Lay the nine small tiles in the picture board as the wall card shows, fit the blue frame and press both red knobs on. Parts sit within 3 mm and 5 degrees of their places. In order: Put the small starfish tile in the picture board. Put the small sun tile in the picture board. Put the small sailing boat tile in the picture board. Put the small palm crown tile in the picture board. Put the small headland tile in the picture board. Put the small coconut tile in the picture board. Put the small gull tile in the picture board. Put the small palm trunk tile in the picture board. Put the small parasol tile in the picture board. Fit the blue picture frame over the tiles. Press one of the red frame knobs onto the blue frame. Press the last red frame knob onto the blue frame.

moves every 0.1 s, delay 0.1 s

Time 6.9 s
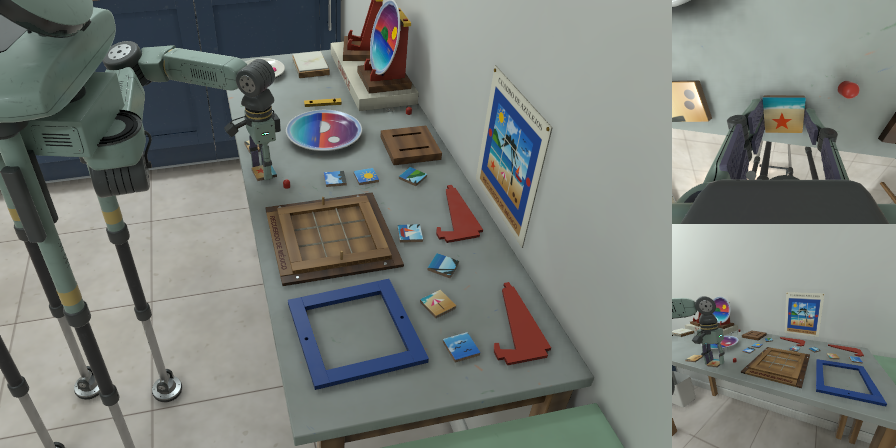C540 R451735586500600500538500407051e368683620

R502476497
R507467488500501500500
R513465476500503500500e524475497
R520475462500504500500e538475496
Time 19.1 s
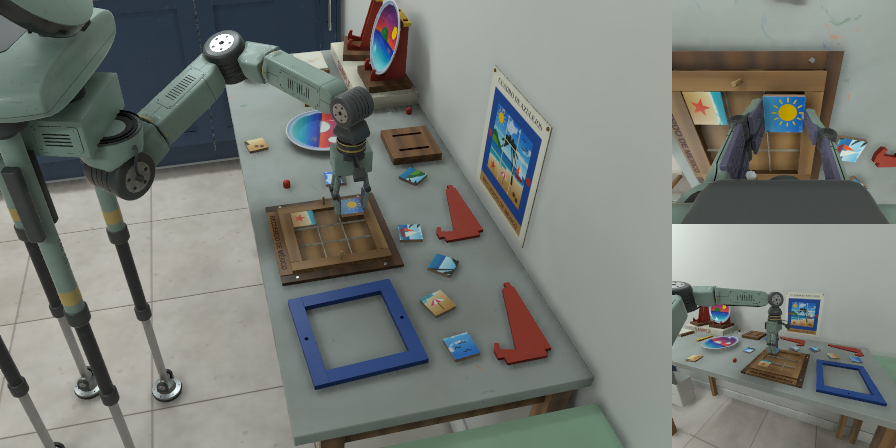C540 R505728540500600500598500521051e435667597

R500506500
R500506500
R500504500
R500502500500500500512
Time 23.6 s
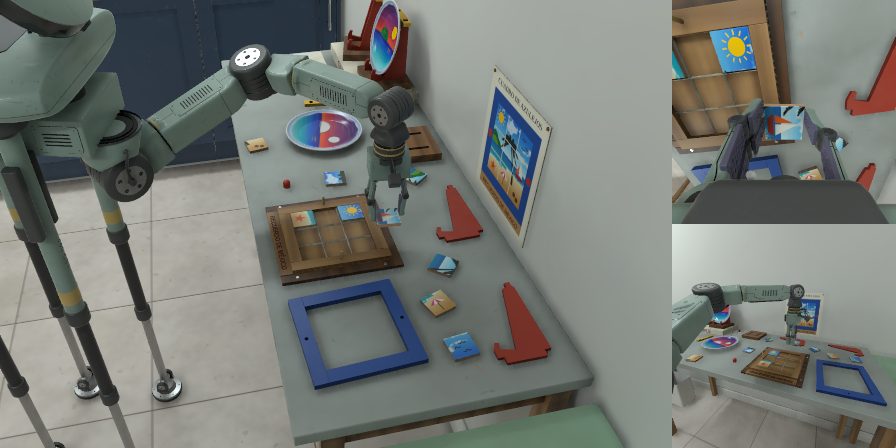C540 R518719521502600501599498512051e449666582

R452516482499493502500e490506516
R462519486500495501500
R476517490500497501500
R488513495
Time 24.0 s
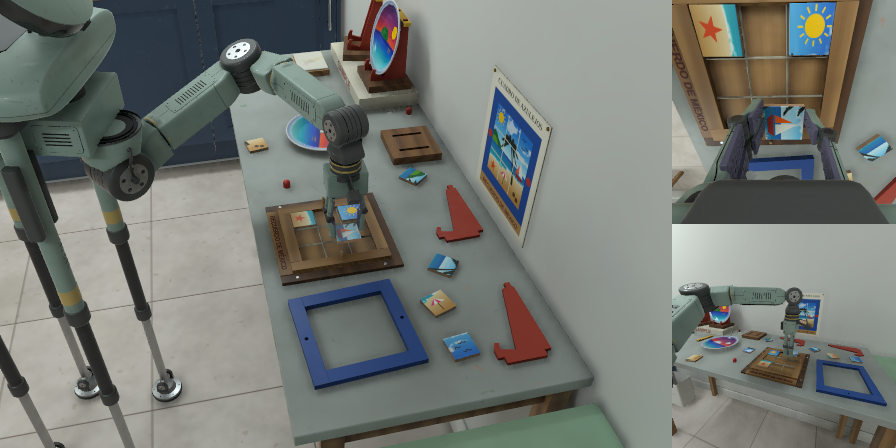C540 R499726514501600501598499521051e446667588

R495507498
hold
hold
hold
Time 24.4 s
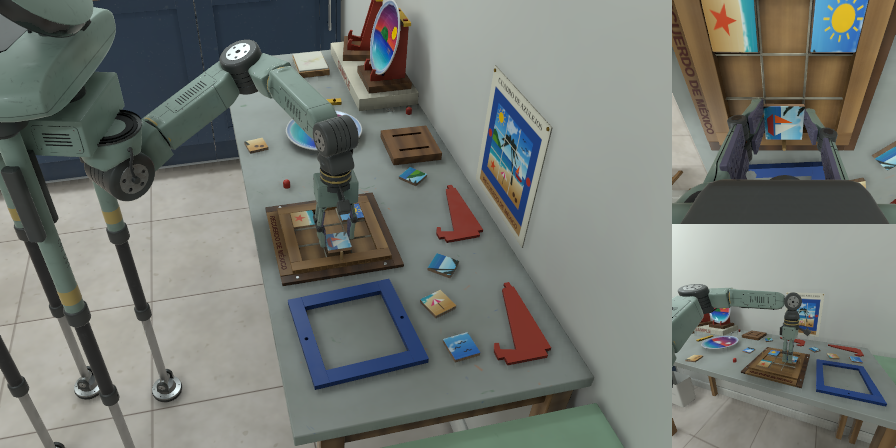C540 R497728513500600500598500521051e446668588

R501503500
R500505500
R500506500
R500506500
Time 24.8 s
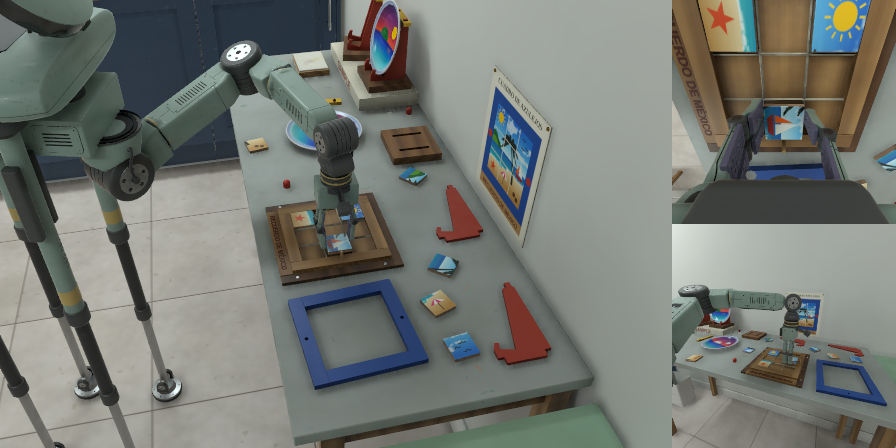C540 R497730514500600500598500521051e446669588

R500504500
R500502500500500500512
hold
hold
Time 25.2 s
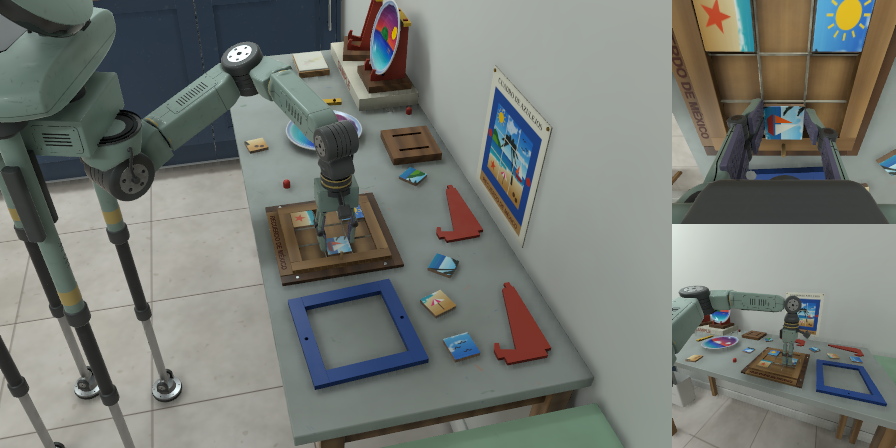C540 R497731514500600500598500521060e446670588

hold
hold
hold
R500493500
R500485502500498500500
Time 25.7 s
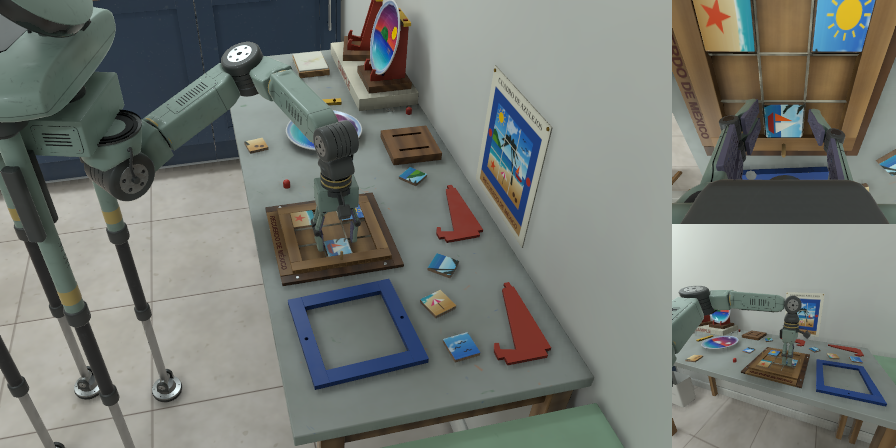C540 R497730514500600500598500521063e446669588

R500479511500492500500
R500477522500486500500
R499483533499479500500e483505520
R499490542500473500500e479509524
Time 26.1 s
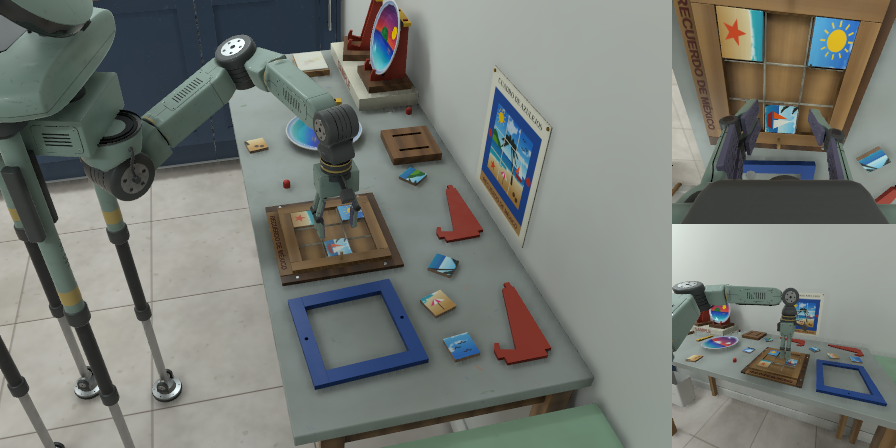C540 R497722520500600500593500537063e440667593

R499495546500470500500e474501522
R499496547500469500500
R499498548500469500500
R499500548500469501500
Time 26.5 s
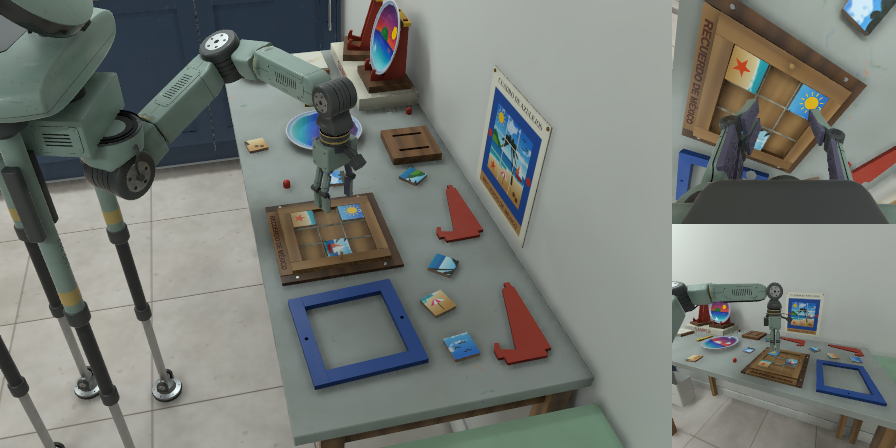C540 R497719543501600499562500578063e428666602

R499501546500469501500
R500503546501469500500
R500506546501470500500
R499509545501471500500
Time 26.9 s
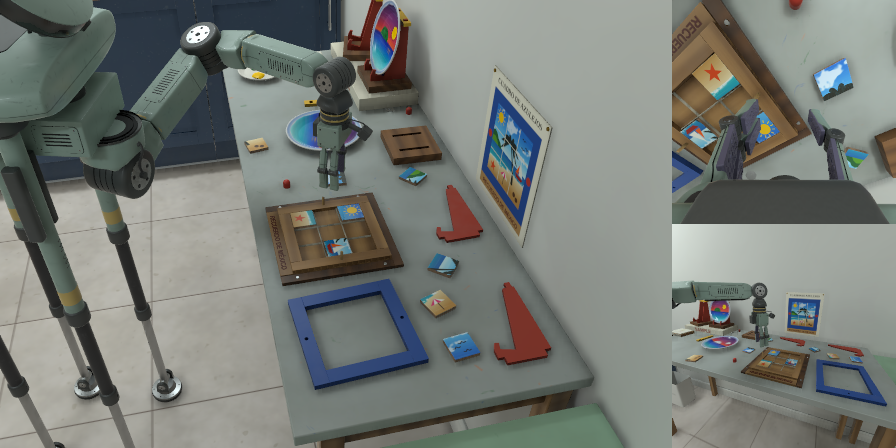C540 R497720561500600500526500597063e418665608

R499512540500474500500
R499514529500481500500
R500512519501488500500
R500508510501494500500
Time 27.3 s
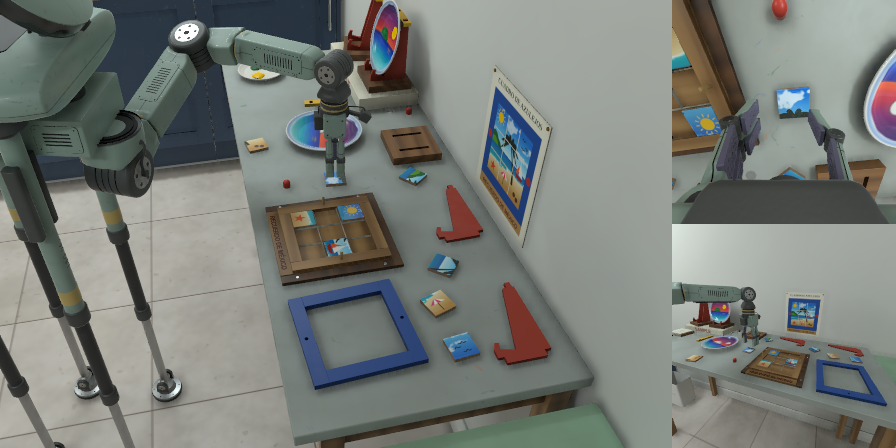C540 R496726577500600500491500600063e412666611

R500504503
hold
R500500500500500500500
R500500500
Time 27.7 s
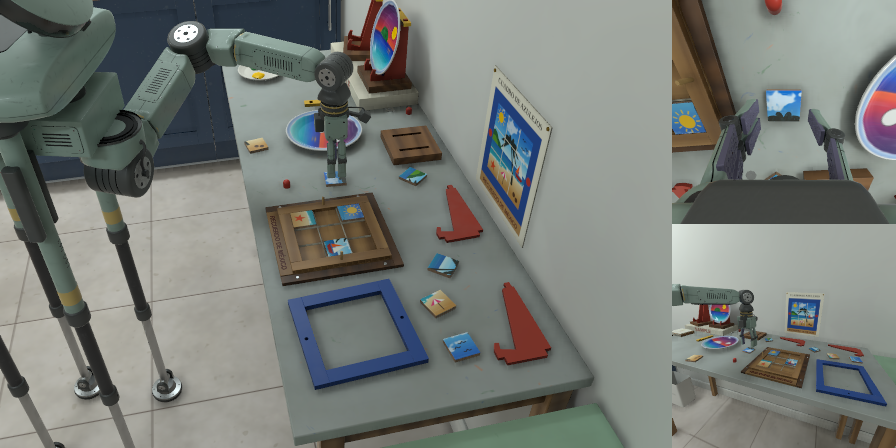C540 R496727578500600500487500599063e412667611

R500501500
R500508499
R500514499
R500516500
R500513500
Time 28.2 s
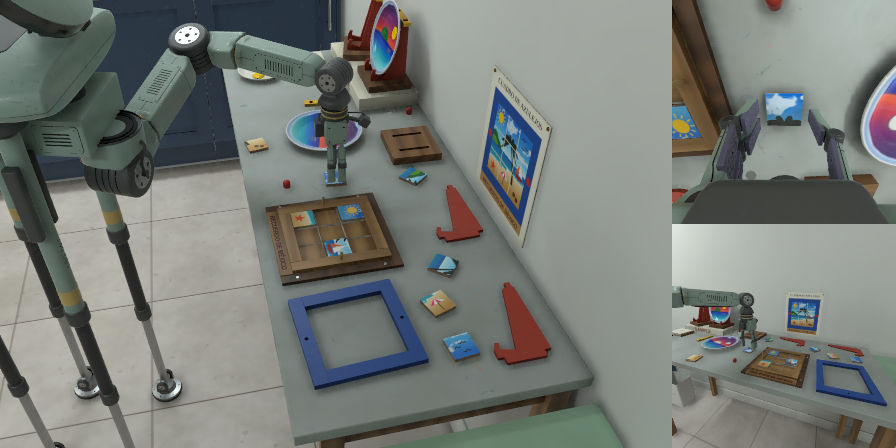C540 R496732578500600500487500599063e412669612

R500509500
R500505500500500500479
R500502500
R501501500
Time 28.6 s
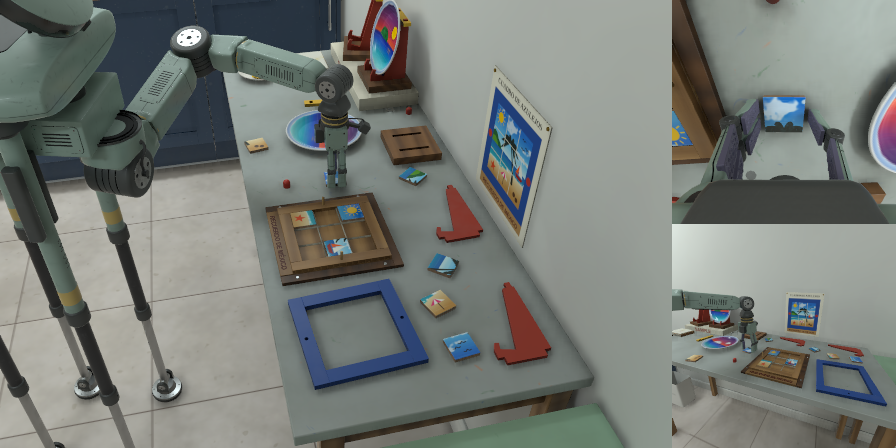C540 R496735578500600500487500599057e412670612

hold
hold
hold
hold
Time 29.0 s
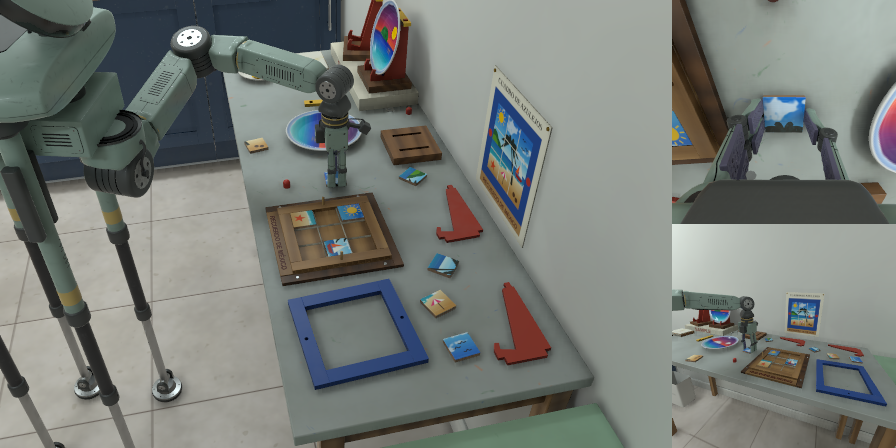C540 R496735578500600500487500599051e413670612

hold
R500488500
R500476499500501500500
R501468496500507500500
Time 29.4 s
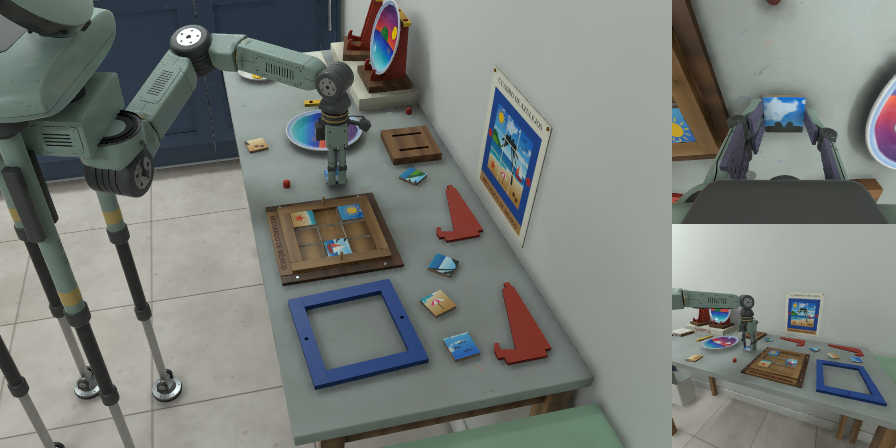C540 R496730578500600500488500599051e412668611

R502467492500514500500
R503478487500522500500
R504490483500529500500
R505497481500533500500
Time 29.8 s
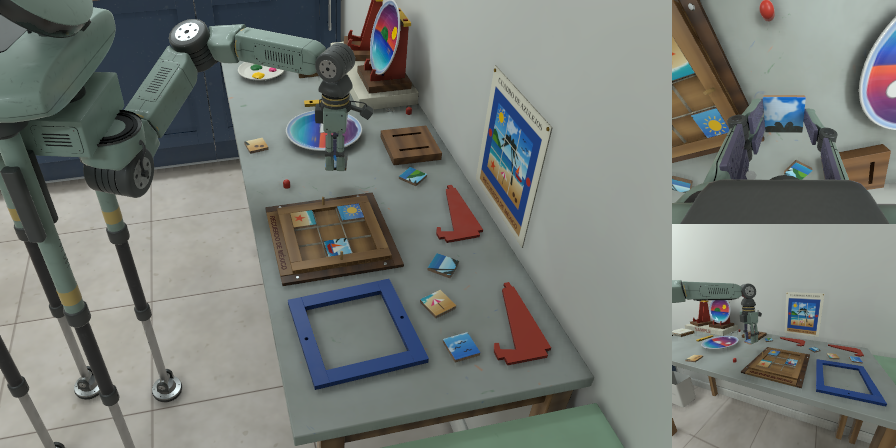C540 R498720573500600500520500598051e415666609

R505498481500532500500
R505497480500533500500
R504498481500533500500
R505498481500533500500
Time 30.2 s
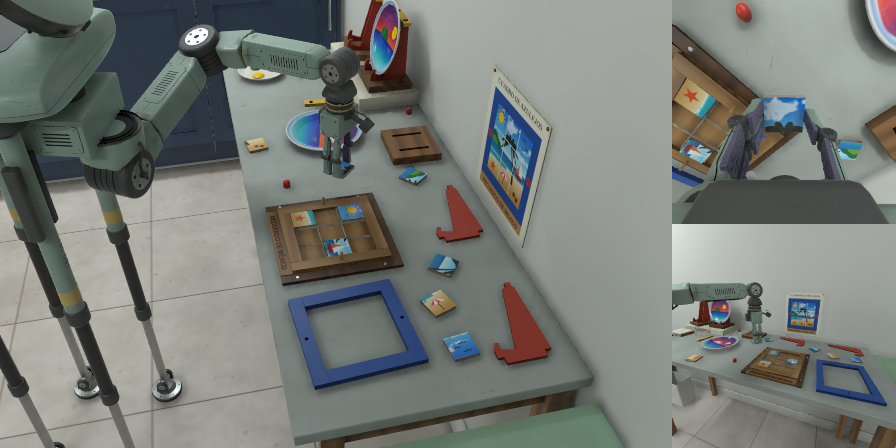C540 R500719564500600500565500576051e421669608

R505498482500532500500
R504499481500532500500
R504500481500532500500
R505499481500532500500
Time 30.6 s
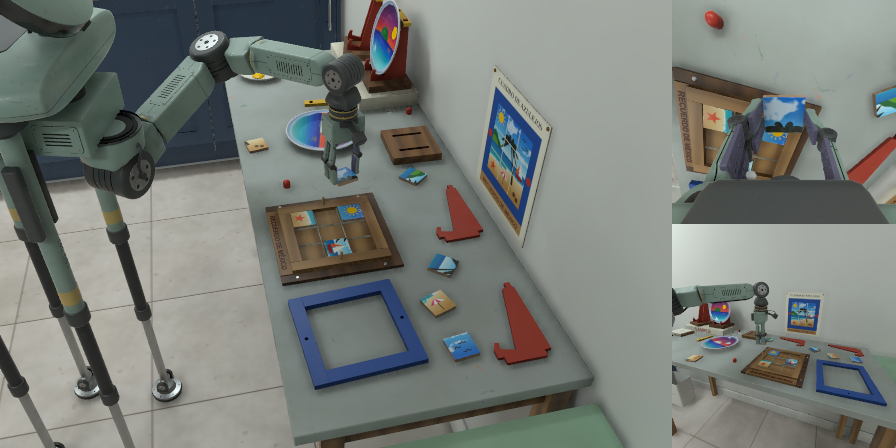C540 R502718556500600500594500535051e427671605

R505499481500532500500
R504500481500532500500
R504501481500533500500
R505501481500533500500
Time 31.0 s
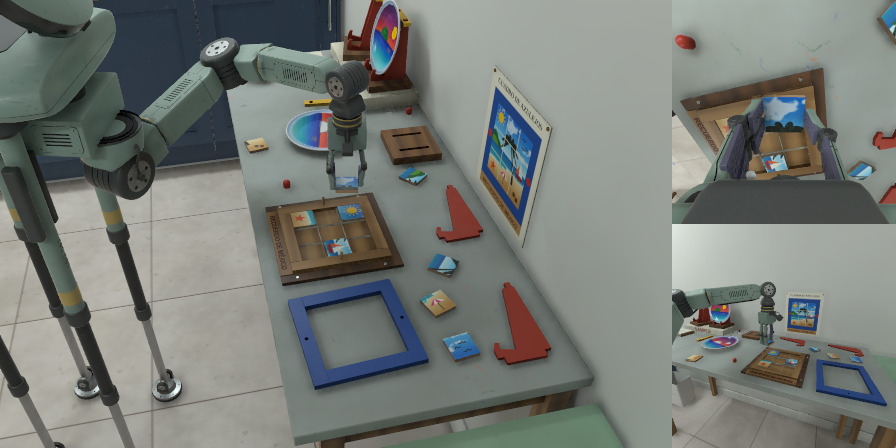C540 R503718547500600500599500486051e433674602

R505501481500532500500
R504502481500532500500
R504502481500533500500
R505502481500533500500e509494490
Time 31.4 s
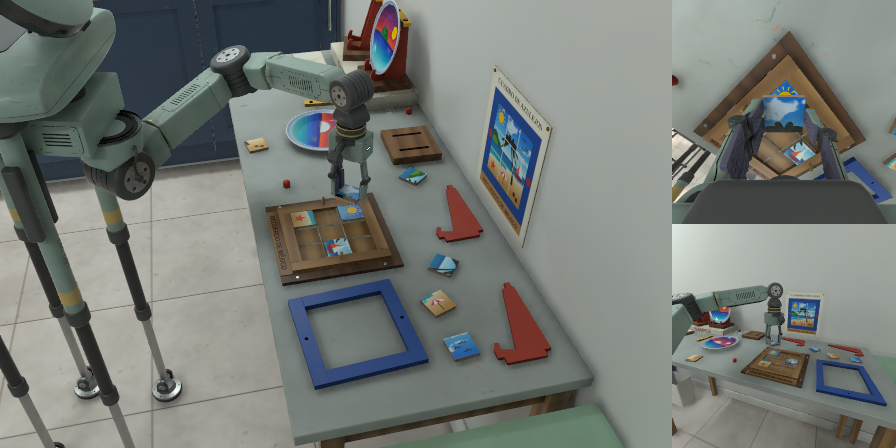C540 R505719539500600500581500441051e440677598

R505503481500532500500e508491490
R504504481499532499500
R504508482499532499500
R504513485500526500500
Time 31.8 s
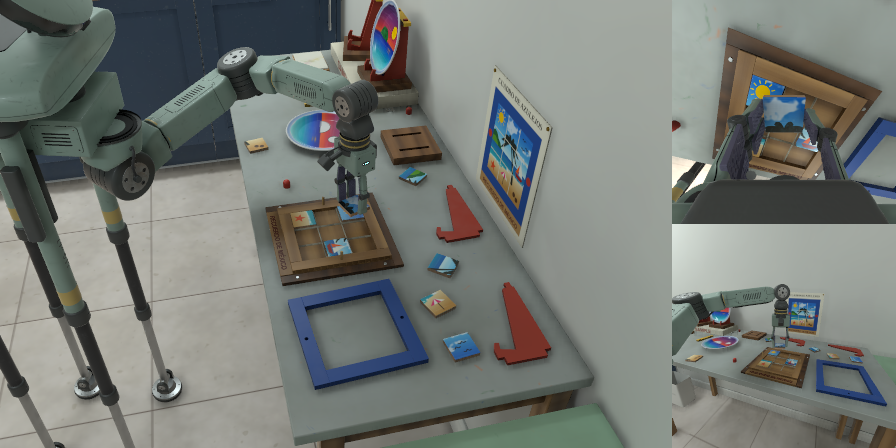C540 R508722530501600500538499408051e444677594

R503516488500521500500
R501514492500513500500
R501510496500506500500
R500506499500503500500
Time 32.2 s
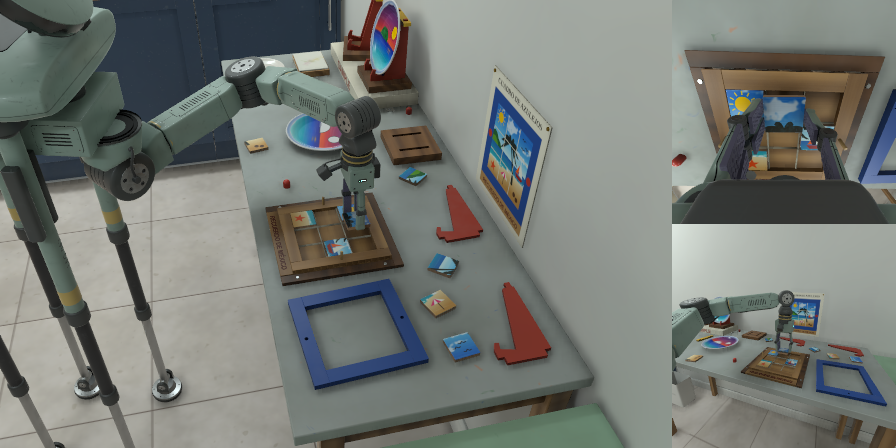C540 R508727527500600500522500403051e447680592

R500502500
hold
hold
R500502500
R499505500
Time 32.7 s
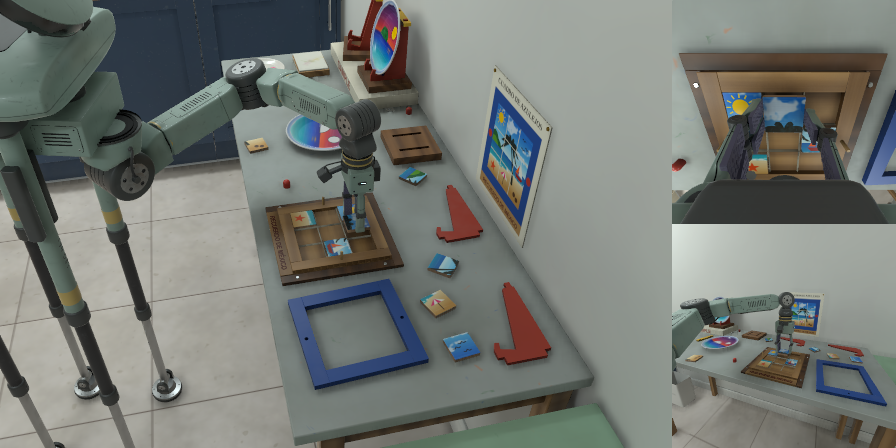C540 R508728527500600500521500402051e447681592

R499507500
R500506500
R501504500
R500502500500500500512
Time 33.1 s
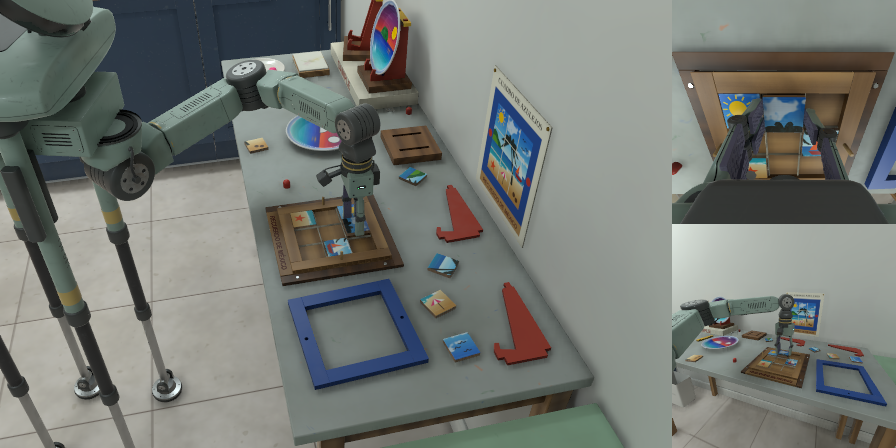C540 R508731527500600500521500402051e447682593

hold
hold
hold
hold
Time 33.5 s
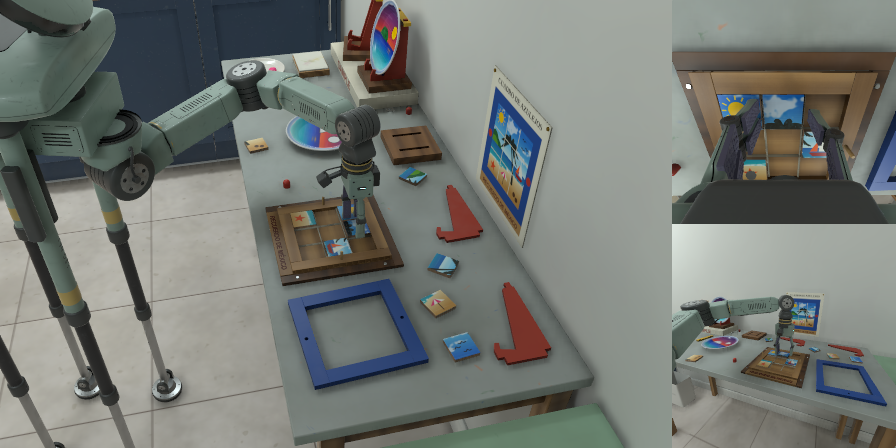C540 R508731527500600500521500402063e447682593

hold
R500491500
R500481500
R500475500
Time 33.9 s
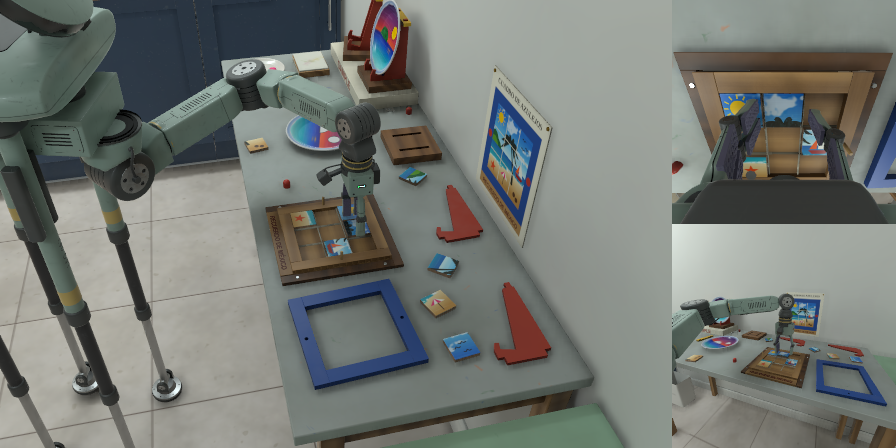C540 R508726527500600500521500402063e447680592

R500475500
R500479500
R500484500
R500492500
